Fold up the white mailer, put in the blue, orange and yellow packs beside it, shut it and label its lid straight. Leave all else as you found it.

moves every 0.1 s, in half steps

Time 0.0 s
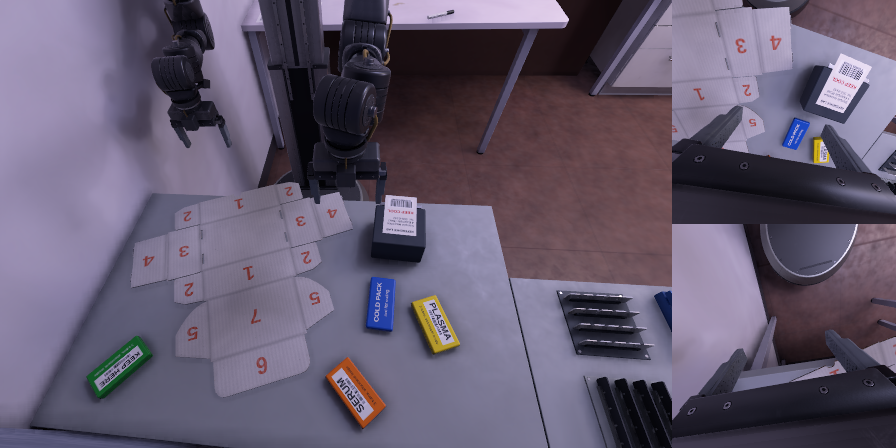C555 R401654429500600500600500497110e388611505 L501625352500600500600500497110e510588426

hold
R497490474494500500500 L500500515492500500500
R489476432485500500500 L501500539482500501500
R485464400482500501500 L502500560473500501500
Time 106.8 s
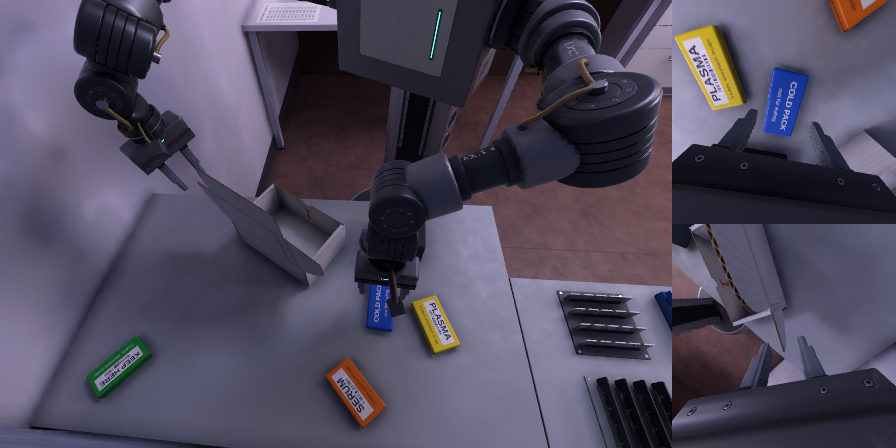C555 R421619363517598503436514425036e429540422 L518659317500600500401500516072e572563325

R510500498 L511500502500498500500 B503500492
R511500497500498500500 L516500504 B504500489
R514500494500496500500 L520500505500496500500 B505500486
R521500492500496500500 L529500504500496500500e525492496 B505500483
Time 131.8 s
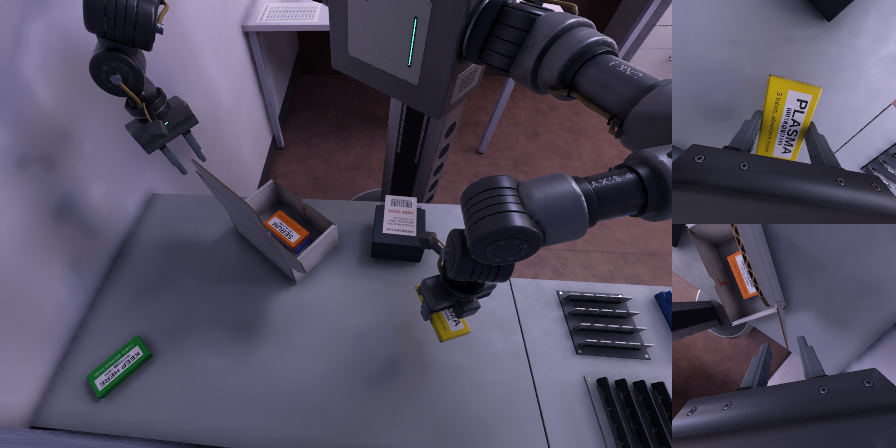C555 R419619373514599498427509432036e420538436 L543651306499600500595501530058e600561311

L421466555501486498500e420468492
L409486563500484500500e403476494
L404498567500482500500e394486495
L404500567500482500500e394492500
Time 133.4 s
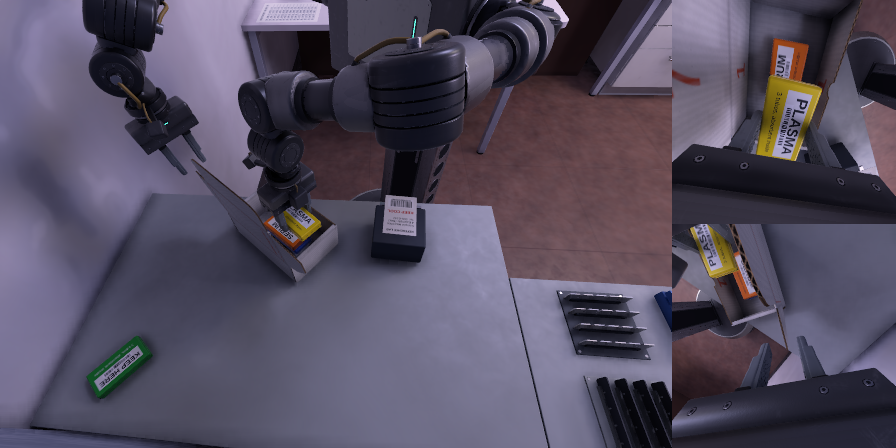C555 R419619373514599498427509432036e420538436 L469647358501600500570499571058e519554333

L444500541499490502500
L478498517
hold
hold
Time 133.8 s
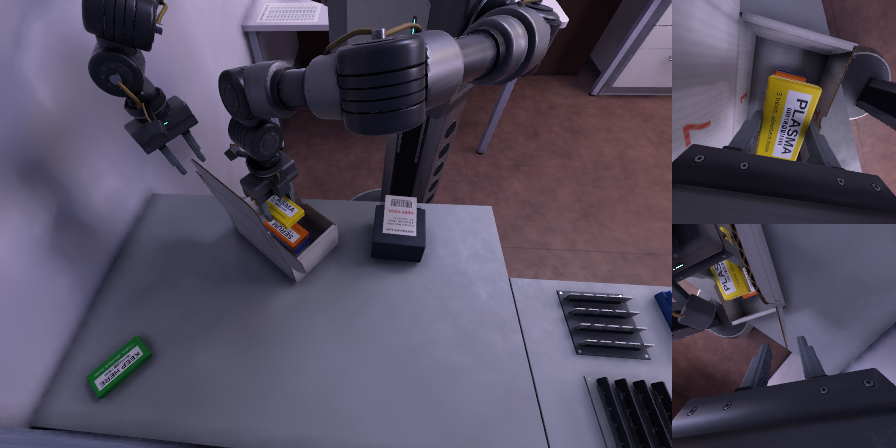C555 R419619373514599498427509432036e420538436 L461647364500600500567500574058e512555339

L501500498
hold
L499506502
L501532498
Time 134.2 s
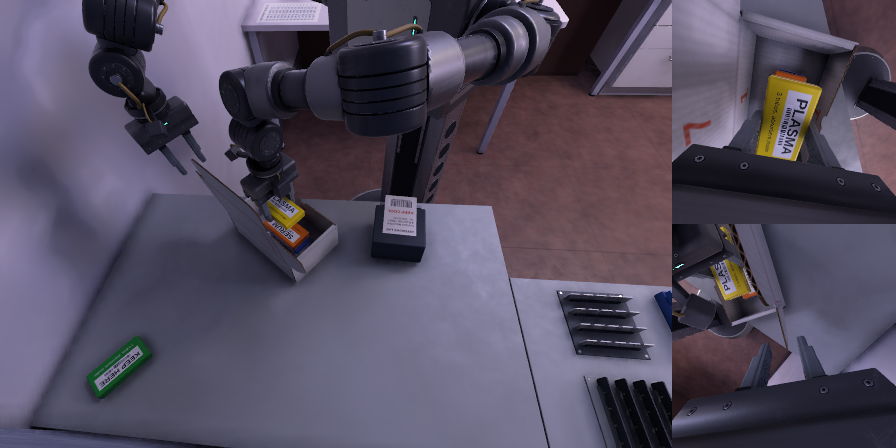C555 R419619373514599498427509432036e420538436 L461647363500600500567500574058e512555339

L502562497
L504578498
L501572498
L500554500
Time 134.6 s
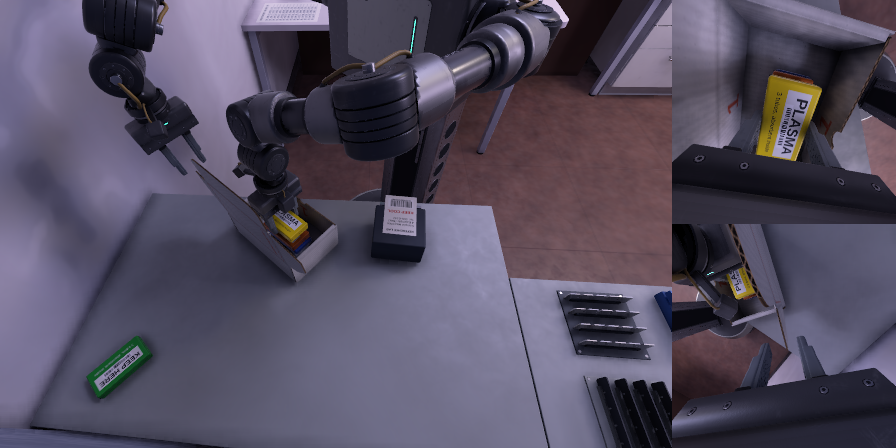C555 R419619373514599498427509432036e420538436 L461661363500600500567500574058e510565338

L502532501
L502512501
L501502498500498500515
hold
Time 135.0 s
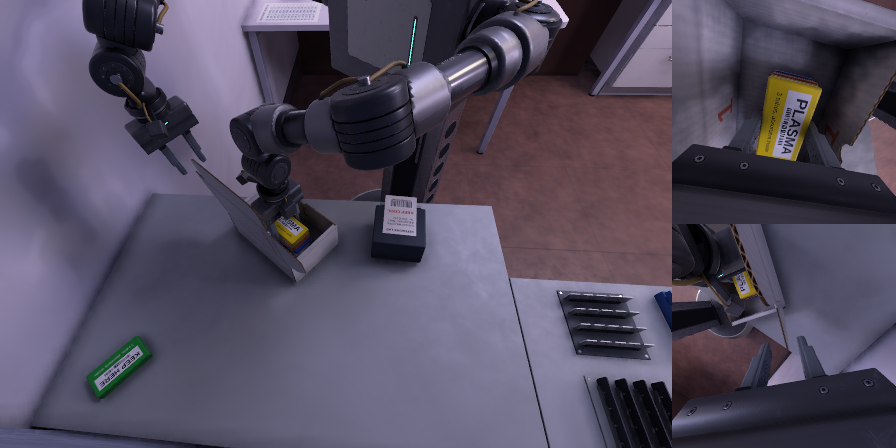C555 R419619373514599498427509432036e420538436 L462665363500600500567500575058e510568338

L500500500
hold
L502492501
L500454500
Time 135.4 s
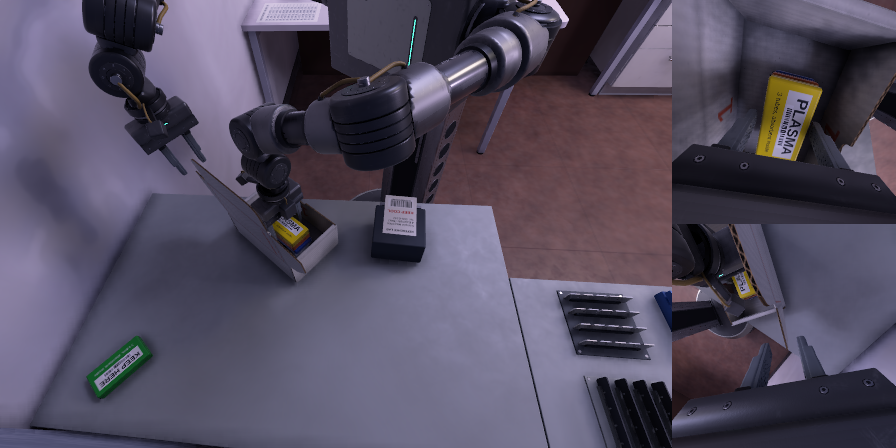C555 R419619373514599498427509432036e420538436 L462665363500600500566500575073e510568338

L501414498500500500496
L512394489502500501500
L528396477502500501495
L546408460504500500500
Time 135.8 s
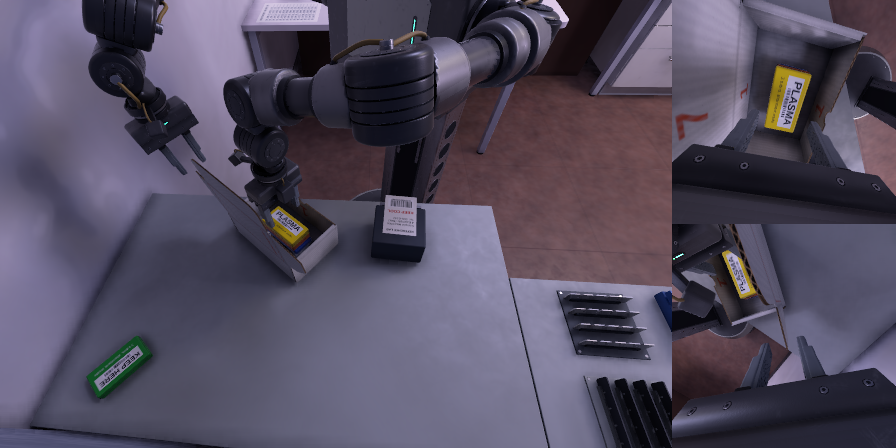C555 R419619373514599498427509432036e420538436 L464646361499600500566500575068e516555335

L557420446504500500495e575436459
L563426440504500500500e583426465
L566426440504500500495e586428471
L561428439506500499500
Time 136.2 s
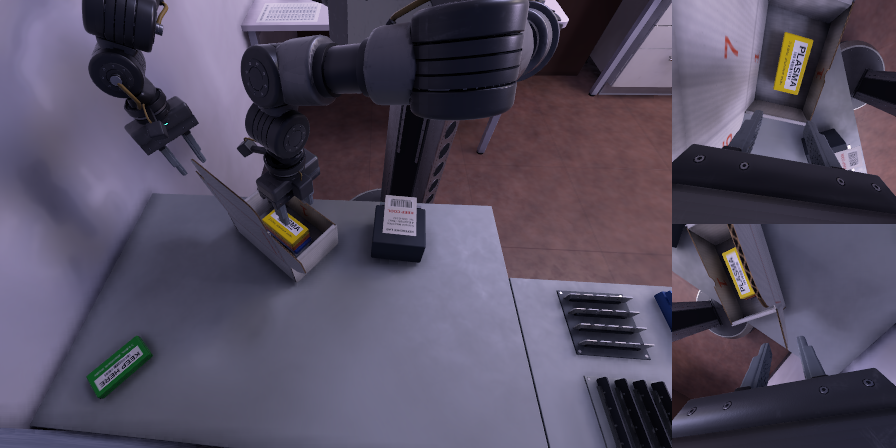C555 R419619373514599498427509432036e420538436 L476630349498600503566499575058e532541328

L552432431507500500495
L523448418509500501500
L494468404511500502495
L465488401511500502500
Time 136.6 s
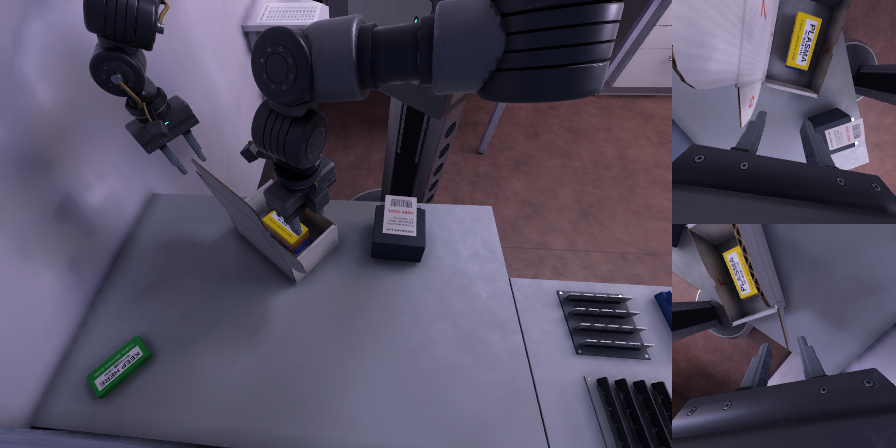C555 R419619373514599498427509432036e420538436 L482619333497600509566495575048e544536324

L454500408511500502495
L463504442506500501500
L484502476502500501495
hold
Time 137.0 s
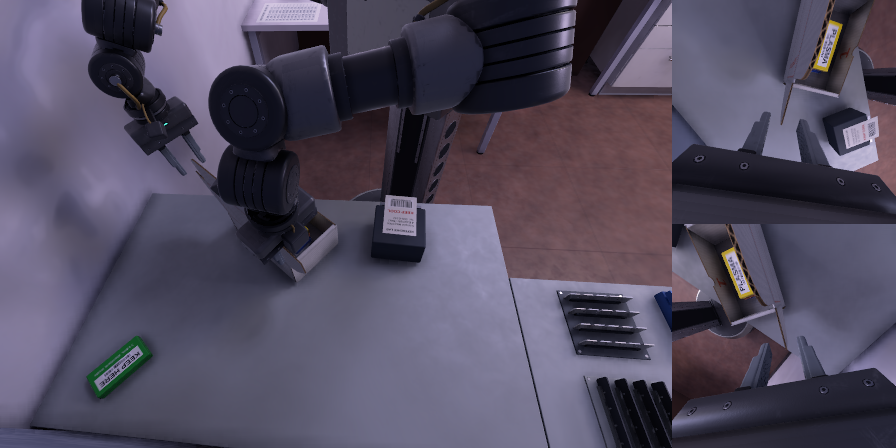C555 R418619373514599498427509432036e420538436 L475619321497599515567491574038e538538325

hold
hold
hold
hold
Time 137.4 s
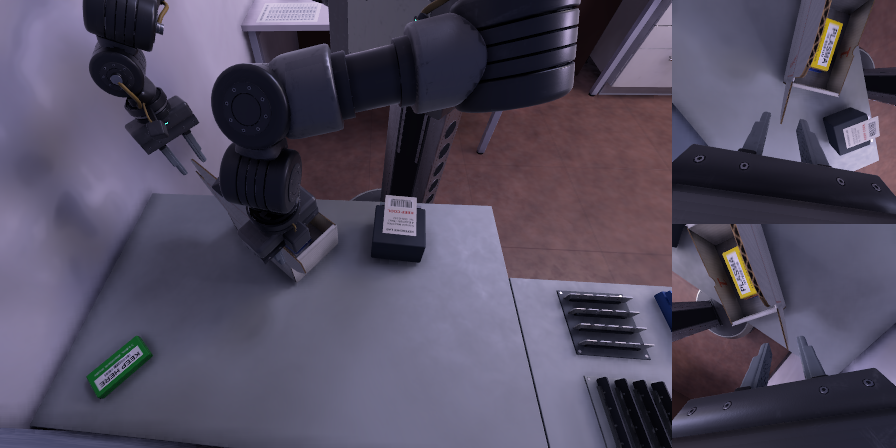C555 R419619373514599498427509432036e420538436 L475619321496599514566492574038e538538325

R499500502 L499502502
R499500502 L501502503
hold
hold
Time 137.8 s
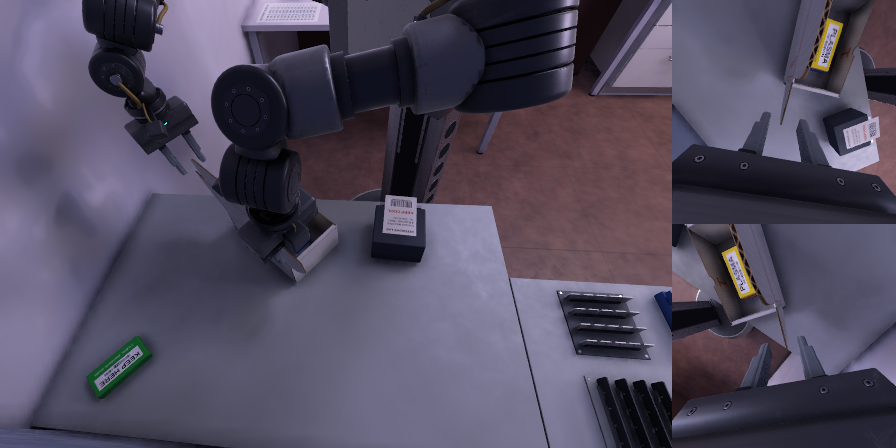C555 R419619373514599498427509432036e420538437 L475619321496599514566492574038e538538325

hold
R504524500500502500496 L499524506500500500495
R509548501500504500480 L498546511500500500478
R510558499 L498556511
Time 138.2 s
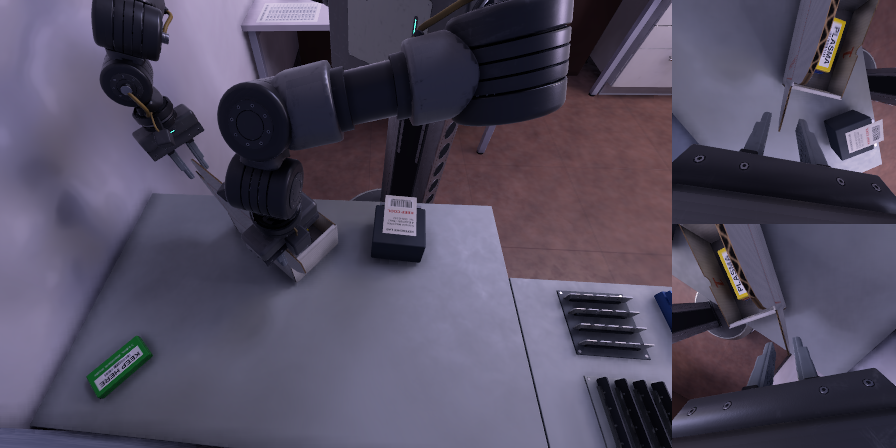C555 R420625373514599498426509433018e418541436 L475625322496599514567492574028e538541324

R507546497500500500475 L497546505500498500465
R504526500 L500528504
R503510502
R503508502500500500500
